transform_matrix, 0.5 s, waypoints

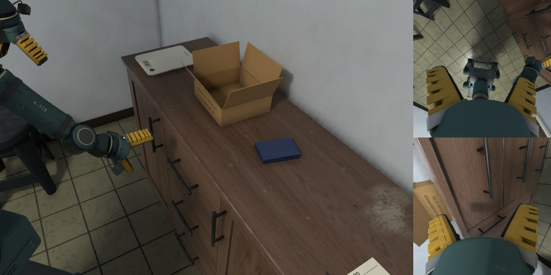R 531 -248 193, 56 -56 -61, -43 43 -79, 87. L 534 63 450, 0 0 -100, 0 -100 0, 87. Camera -65 -608 865, 72 19 -67, 27 -96 1
right matrix: -0.707 -0.434 0.558 0.531 -0.707 0.435 -0.558 -0.248 -0.001 -0.789 -0.614 0.193; gripper: 0.087
left matrix: 1.000 0.000 0.000 0.534 0.000 -1.000 0.000 0.063 0.000 0.000 -1.000 0.450; gripper: 0.087

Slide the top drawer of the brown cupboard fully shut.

done
